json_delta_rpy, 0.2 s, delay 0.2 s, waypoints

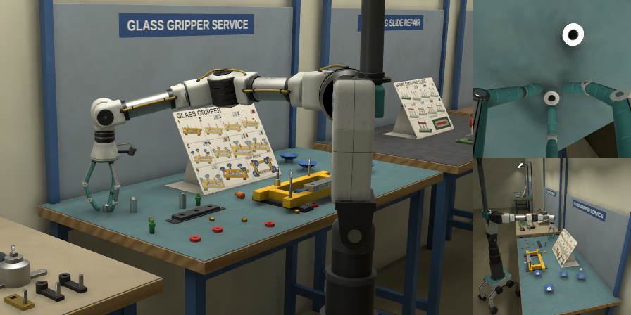R 729 -370 17, 0 0 -100, 15 99 0, 33, tips 0 -23 200, 20 11 200, -20 11 200. Base. Camera 87 1610 618, 12 -97 -21, -99 -13 2

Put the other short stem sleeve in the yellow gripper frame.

{"arm": {"position": {"x": 0.0, "y": -0.1, "z": 0.1}, "rotation": {"roll": 0.3, "pitch": 0.4, "yaw": 0.5}, "grip": 0.03, "thumb": {"thumb_x": 0.0, "thumb_y": 8.6, "thumb_z": 0.0}, "index": {"index_x": -8.3, "index_y": -5.0, "index_z": 0.0}, "middle": {"middle_x": 8.3, "middle_y": -4.7, "middle_z": 0.0}}, "base": {"forward": 0.3, "left": 0.7, "turn_left": 0.0}}
